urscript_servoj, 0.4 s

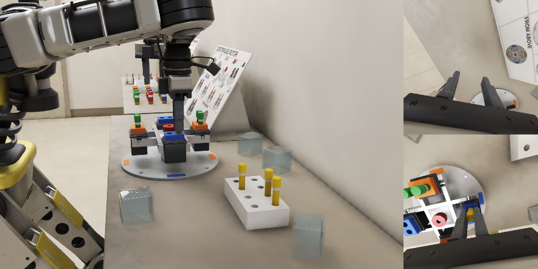R joints 104 24 -103 114 -81 78 -92, 352 -42 123, 0 0 -100, 0 -100 0, 14. L joints 115 82 -105 125 -81 96 -82, 329 333 171, 0 0 -100, 82 -57 0, 46. Torso joints 331. Base. Camera 225 -960 367, 19 94 -28, 98 -20 0
servoj([1.8134, 0.4154, -1.7969, 1.9954, -1.4175, 1.3647, -1.6037]) # right
rq_move(222) # right
servoj([2.0141, 1.4327, -1.8351, 2.1818, -1.4173, 1.6791, -1.4329]) # left
rq_move(149) # left
set_torso([0.331])
set_base([0.000, 0.000, 0.0000])

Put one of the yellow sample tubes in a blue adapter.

rq_move(187) # right
